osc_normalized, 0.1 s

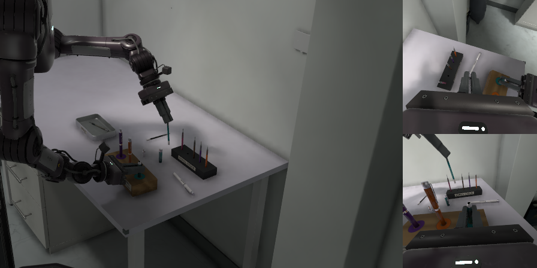R 374 30 75, 92 33 -21, 34 -94 0, 9. L 480 133 195, 37 -49 -79, -79 -62 2, 4. Base. Camera 204 -1387 998, 22 85 -48, 97 -22 6

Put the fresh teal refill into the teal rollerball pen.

[0.000, 0.000, 0.000, 0.000, 0.000, 0.000, 1.00, -0.149, -0.075, 0.034, -0.053, -0.046, -0.015, 0.99, 0.000, 0.000, 0.000]
